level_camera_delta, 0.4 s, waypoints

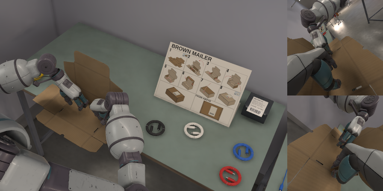R -154 1227 1019, 13 98 16, -80 0 61, 0, tips 20 42 151, 29 58 153, 5 61 152. L -298 1209 1091, 9 99 11, -87 3 49, 44, tips 22 -26 153, 30 -90 154, 6 -91 154. Base. Camera 2053, 3 72 69, 100 -3 0

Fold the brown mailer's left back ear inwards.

R500506500499500501500t508531487i499478488m502491496 L449481529479481486474t500486500i500512500m500512500 B500500500
